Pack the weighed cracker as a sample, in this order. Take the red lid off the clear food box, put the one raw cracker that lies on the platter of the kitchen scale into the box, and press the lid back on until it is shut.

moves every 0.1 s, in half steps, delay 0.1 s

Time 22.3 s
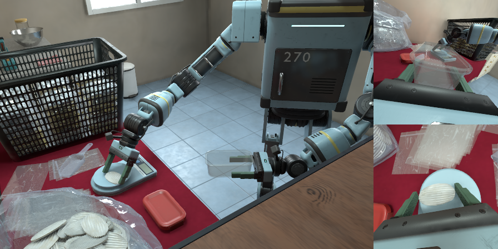C530 R420685476455576453428500569090e493630560 L529670465400500505505499600076e647629479

R502478500
R508452501500498498500
R532436497502492498500
R566442493504488497500
R589450489506484499500
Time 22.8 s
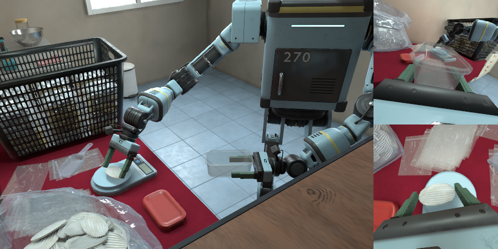C530 R423677476457577453426500567090e491628565 L529670465400500505505499600076e647629478

R601462485506480497500
R605468484506480497500
R605468486506480497500
R607468486506478497500
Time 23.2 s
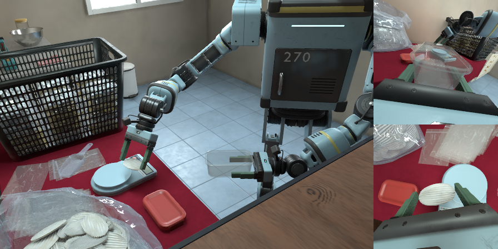C530 R444668473465579451418499557090e491627572 L529670465400500505505499600076e647629479

R607468484508478497500e502502502
R609468483508480497500
R609468483505480495500
R607470486505478495500
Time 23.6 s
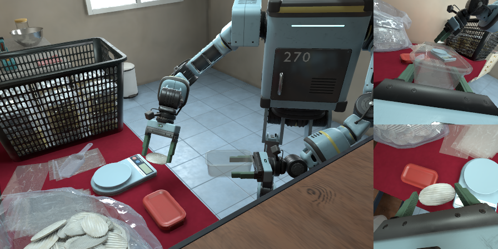C530 R464662471473582450411497545090e492627573 L529670465400500505505499600076e647629479

R607470486506478497500
R609474485506478497500
R611480485508478497500
R611486485508480497500
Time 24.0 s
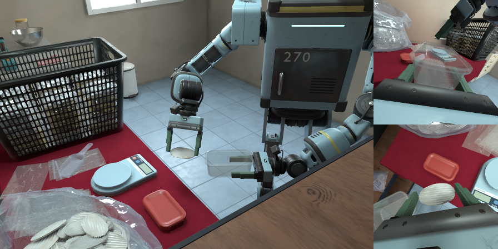C530 R491656468483585450404498529090e492628569 L529670465400500505505499600076e647629479

R611492485505480495500
R609498485505478495500
R603502486506480497500
R581504490506484497500
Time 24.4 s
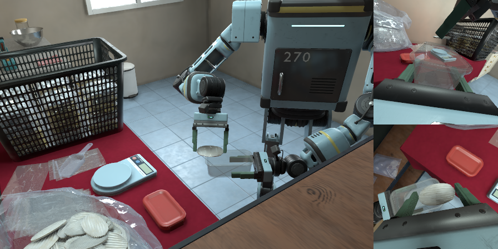C530 R514654465493588453401499514090e495632559 L529670465400500505505499600076e647629479

R556504492504488497500
R528502497
hold
R500500500
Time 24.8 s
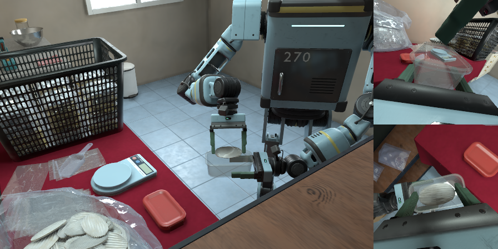C530 R527655463498589455400500505090e499635552 L529670465400500505505499600076e647629479

hold
hold
R500520498e509510507
R502540498
R502550500
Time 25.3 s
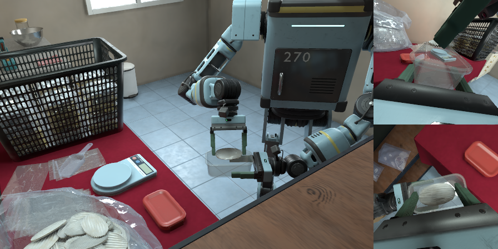C530 R527658463498589455400501505090e499636553 L529671466400500505505499600076e647629479

R502548500
R500548500
R500542500
R500534500
